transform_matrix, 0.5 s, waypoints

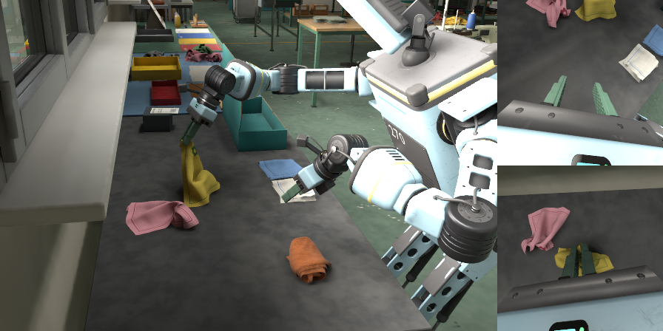R 718 -199 173, 53 12 -84, 23 -97 1, 7. L 469 143 145, 41 -52 -75, -79 -61 -1, 50. Base. Camera 792 1245 710, -17 -90 -40, -98 18 2
right matrix: 0.820 0.228 0.525 0.718 0.197 -0.974 0.116 -0.199 0.538 0.009 -0.843 0.173; gripper: 0.007
left matrix: 0.454 -0.791 0.410 0.469 -0.593 -0.612 -0.523 0.143 0.664 -0.006 -0.747 0.145; gripper: 0.050
base: 0.000 0.000 0.000

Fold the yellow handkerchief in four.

right matrix: 0.783 0.266 0.561 0.687 0.220 -0.964 0.150 -0.175 0.581 0.006 -0.814 0.243; gripper: 0.002
left matrix: 0.455 -0.790 0.410 0.469 -0.593 -0.612 -0.522 0.143 0.664 -0.006 -0.748 0.145
